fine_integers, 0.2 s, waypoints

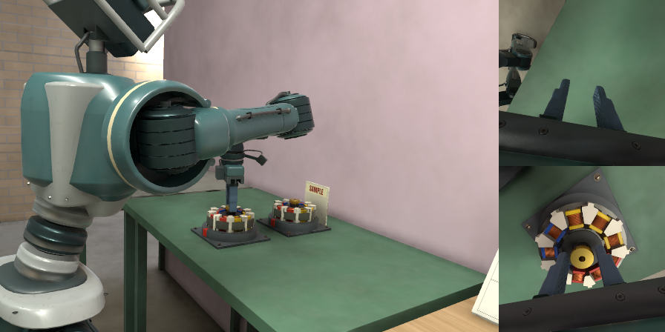R 442 76 910, 2 -1 -100, -48 -88 0, 39. L 417 367 952, 0 -1 -100, 97 22 0, 35. Base. Camera -286 -784 1206, 67 73 -16, 74 -67 5
44171,7647,91019,30388,-7808,376,3886,41734,36669,95150,19547,24563,-77,3477,0,0,0

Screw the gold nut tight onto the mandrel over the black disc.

44065,7617,91024,31415,-526,299,3886,41761,36653,95144,19546,24563,-77,3477,-23,-20,0
